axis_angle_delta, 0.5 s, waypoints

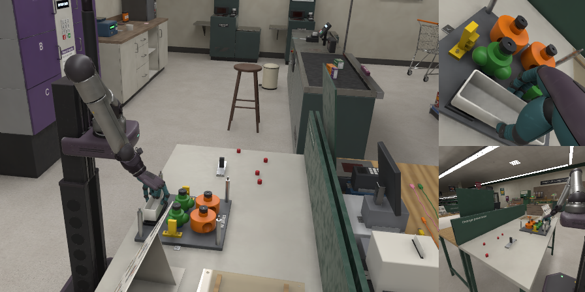R 311 -190 84, 0 0 -100, 100 0 0, 45, tips 15 15 125, 24 75 125, 6 75 125, -10 42 56, -22 41 51. Base. Camera 724 -1582 964, -11 91 -40, 99 13 4

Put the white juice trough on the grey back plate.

position: -0.3 0.1 -0.6; rotation: -0.31 -0.95 0.07 8.0; gripper: 3.0; thumb: 0.1 1.8 -0.3; index: -0.1 -1.0 -0.2; middle: -0.1 -0.9 -0.3; ring: 0.0 -0.1 0.1; little: 0.1 -0.1 0.1
base: 0.0 0.0 0.0
